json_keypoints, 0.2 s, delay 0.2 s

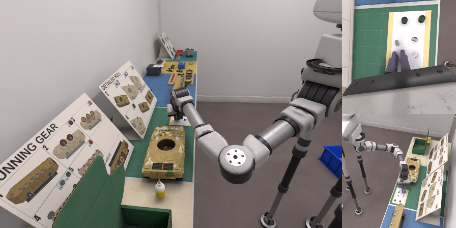R 723 -250 17, 13 -55 -83, -98 -21 -1, 10. Camera 659 581 528, 10 -86 -50, -99 -9 -4
{"arm": {"points": [708.2, -184.0, 116.7, 737.8, -246.5, 17.5, 708.6, -252.9, 17.3]}}

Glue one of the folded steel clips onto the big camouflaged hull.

{"arm": {"points": [709.0, -181.9, 126.6, 733.8, -245.4, 27.4, 714.3, -249.7, 27.3]}}
